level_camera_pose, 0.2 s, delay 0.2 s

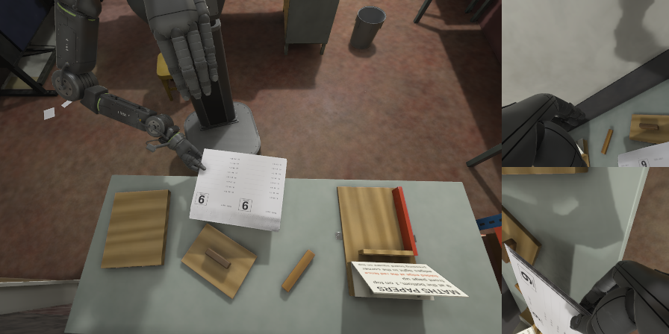R -178 679 302, 79 -19 -58, 8 97 -21, 2, tips 13 31 104, 14 46 105, 3 45 105, -10 42 102, -23 43 92. L -102 234 262, 0 100 0, -24 0 97, 81, tips 13 10 103, 18 -89 104, 3 -90 105, -11 -90 102, -24 -88 86. Base. Camera 1484, -4 91 41, 100 4 0
R455670325579481442508597479002t500500500i500500500m500500500r500500500l500500500 L474558315500600500476500597081t500500500i500500500m500500500r500500500l500500500 B500500500

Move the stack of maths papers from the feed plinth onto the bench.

R483671329583481447510597480000t502525488i503484493m500496498r500499499l500501500 L475558316
